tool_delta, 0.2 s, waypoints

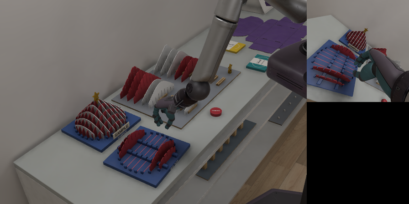R -23 855 1080, -11 99 5, -78 -12 62, 17, tips 15 31 124, 24 63 125, 7 63 125, -9 40 66, -21 39 59. Base. Camera 997, -4 57 82, 100 7 0

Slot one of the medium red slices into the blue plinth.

R438528492500500500499t500500500i500500500m500500500r500500500l499500499 B500500500
